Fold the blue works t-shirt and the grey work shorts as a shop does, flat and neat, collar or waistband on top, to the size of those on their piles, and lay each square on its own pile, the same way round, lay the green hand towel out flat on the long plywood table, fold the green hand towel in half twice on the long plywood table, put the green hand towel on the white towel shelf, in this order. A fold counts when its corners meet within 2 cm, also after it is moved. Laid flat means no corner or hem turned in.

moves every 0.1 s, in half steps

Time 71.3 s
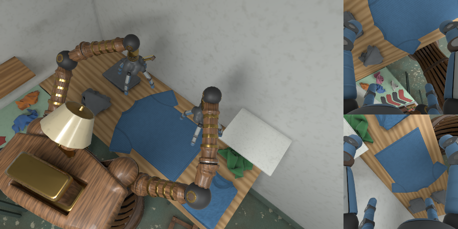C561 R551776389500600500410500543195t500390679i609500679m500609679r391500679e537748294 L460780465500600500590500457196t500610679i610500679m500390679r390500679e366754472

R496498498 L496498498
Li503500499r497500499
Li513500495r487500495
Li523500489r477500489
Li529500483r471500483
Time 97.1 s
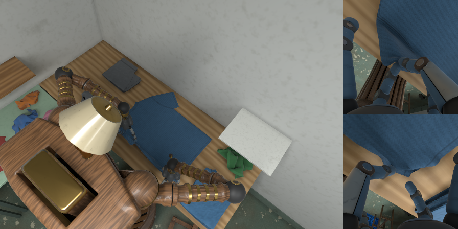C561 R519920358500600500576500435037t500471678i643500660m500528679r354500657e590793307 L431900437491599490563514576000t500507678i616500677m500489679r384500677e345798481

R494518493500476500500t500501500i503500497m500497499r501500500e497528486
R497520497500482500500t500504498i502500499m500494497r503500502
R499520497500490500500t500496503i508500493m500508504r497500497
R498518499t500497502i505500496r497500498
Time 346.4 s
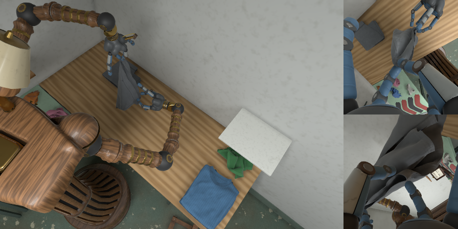C561 R462846478409512539461500408035t500472678i645500658m500527679r356500660e502813351 L439759486511599513586497450000t500503678i616500677m497485676r384500677e330703498

hold
hold
hold
R495498498
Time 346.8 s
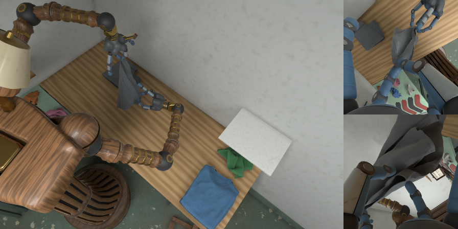C561 R462846478409512539461500408036t500472679i645500658m500527679r356500660e502813351 L439759486511599513586497450000t500503678i616500677m497485676r384500677e330703498

hold
hold
R496498498
hold
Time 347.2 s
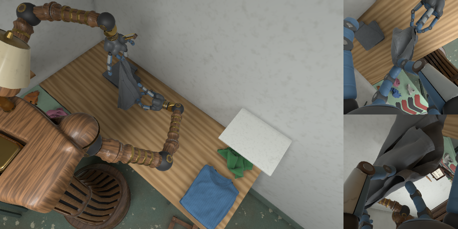C561 R462846478409512539461500408036t500472679i645500658m500527679r356500660e502813351 L439759486511599513586497450000t500503678i616500677m497485676r384500677e330703498

hold
hold
hold
hold
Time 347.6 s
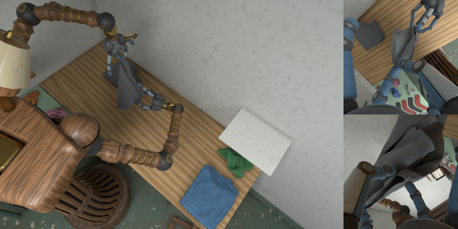C561 R462846478409512539461500408036t500472679i645500658m500527679r356500660e502813351 L439759486511599513586497450000t500503678i616500677m497485676r384500677e330703498

Rt500502500m500498500
Rt500504500m500495500
Rt500504500
Rt500504500m500495500
